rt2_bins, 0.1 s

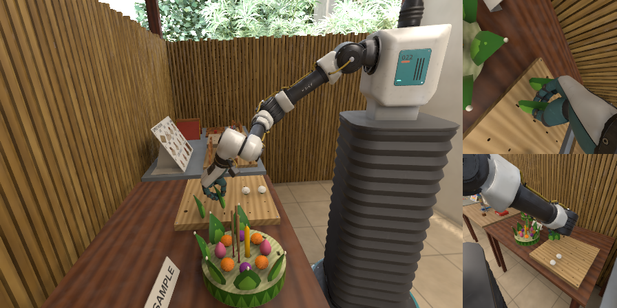R 272 -618 85, -41 14 -90, 30 -91 -28, 9, tips 15 36 124, 24 60 125, 6 60 125, -10 41 60, -21 40 54. Base. Camera 959 -391 493, -91 -23 -33, -23 97 -4

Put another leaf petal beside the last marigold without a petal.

0 134 128 136 130 130 146 255 128 128 128 128 128 128 128 128 128 128 128 128 128 128 128 128 128 128
